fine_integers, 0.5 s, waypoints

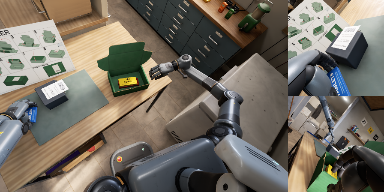R 544 -217 899, 3 54 -84, 5 84 54, 26, tips 17 25 123, 25 68 124, 6 68 125, -14 68 121. L 505 479 893, 0 0 -100, -98 19 0, 73, tips 16 -4 124, 28 -93 125, 6 -93 124, -17 -93 121. Base. Camera 172 162 1645, 32 -32 -89, -35 -91 20
54401,-21718,89919,824,29961,8789,2610,1697,2536,12323,2545,6810,12426,560,6781,12460,-1448,6828,12110,50489,47851,89349,20024,-24204,18,7292,1638,-359,12378,2777,-9285,12508,560,-9316,12442,-1675,-9335,12102,0,0,0

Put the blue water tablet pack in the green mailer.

54458,-21712,89842,830,29972,8775,2615,1703,2493,12327,2579,6787,12482,560,6815,12464,-1495,6892,12115,50573,47728,89932,19995,-24181,6,5857,1717,-2136,12342,2690,-8311,12582,560,-8680,12429,-1681,-9101,12114,-3,0,1
